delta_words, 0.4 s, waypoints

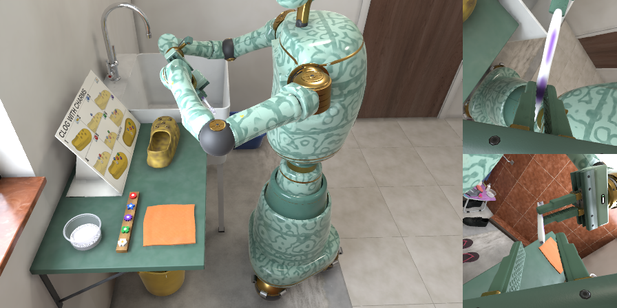R -152 665 1220, 45 23 -86, -44 -78 -45, 39. L -102 678 1121, 29 72 63, 75 -57 32, 11. Base. Camera 939, 0 64 77, 100 0 0

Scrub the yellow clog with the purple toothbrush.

R right 15 down 8 near 36 tipnear 3 ccw 5 tipright 3 close 9 L right 0 close 11
